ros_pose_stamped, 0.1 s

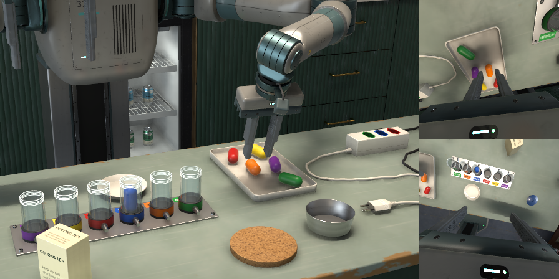R 474 -219 296, 0 0 -100, 0 -100 0, 128. L 564 182 68, -34 7 -94, -20 -98 0, 36. Camera 1611 -483 606, -82 43 -38, 46 89 2
right_pose: {position: {x: 0.4743, y: -0.2185, z: 0.2957}, orientation: {x: 1.000, y: 0.000, z: -0.001, w: 0.000}}
right_gripper: {position: 0.1280}
left_pose: {position: {x: 0.5639, y: 0.1820, z: 0.0676}, orientation: {x: -0.979, y: 0.100, z: 0.176, w: 0.019}}
left_gripper: {position: 0.0357}

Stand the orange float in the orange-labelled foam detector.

right_pose: {position: {x: 0.4742, y: -0.2186, z: 0.2957}, orientation: {x: 1.000, y: 0.000, z: -0.001, w: 0.000}}
left_pose: {position: {x: 0.5642, y: 0.1809, z: 0.0543}, orientation: {x: -0.979, y: 0.104, z: 0.173, w: 0.018}}
